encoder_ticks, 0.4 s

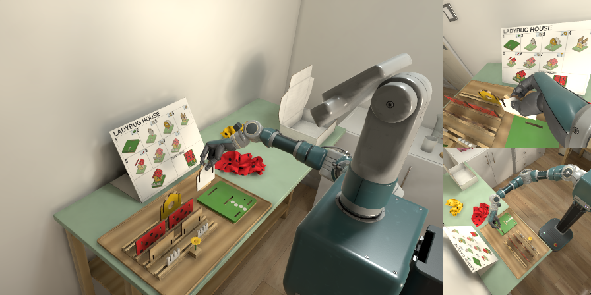R joints 37 54 -32 73 102 -53 2, 623 -293 172, -1 69 -72, 100 3 1, 1, tips 15 38 124, 23 55 125, 6 54 125, -10 42 56, -22 41 51. Torso joints 790. Base. Camera -3 489 903, 49 -68 -54, -78 -62 7
2470,2666,1689,2875,3211,1446,2074,1,15,38,124,23,55,125,6,54,125,-10,42,56,-22,41,51,790,0,0,2048

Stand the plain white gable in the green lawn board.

2452,2636,1722,2742,3256,1407,1926,0,17,56,118,22,47,122,5,44,121,-10,42,56,-21,41,51,790,0,0,2048
